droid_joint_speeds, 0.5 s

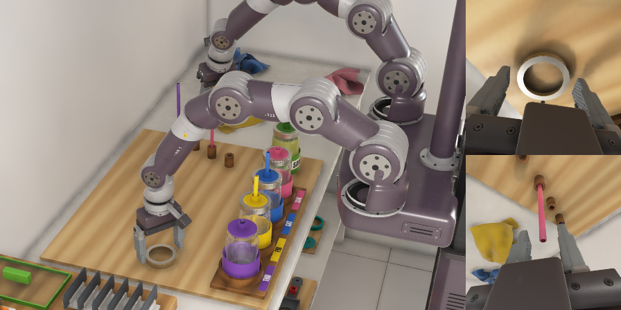R joints 6 36 22 79 -18 32 -130, 562 -277 202, 20 -19 -96, 66 75 -1, 40. L joints 0 59 22 67 0 31 -40, 534 191 41, 1 0 -100, -63 -77 0, 90. Torso joints 742. Base. Camera -24 1515 1211, 24 -81 -53, -96 -29 2

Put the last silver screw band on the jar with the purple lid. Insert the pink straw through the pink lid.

[0.00, 0.10, 0.04, -0.04, -0.02, -0.09, 0.03, 0.91, 0.00, 0.07, -0.01, -0.05, 0.00, -0.01, 0.00, 0.36, 0.000, 0.000, 0.000, 0.000]
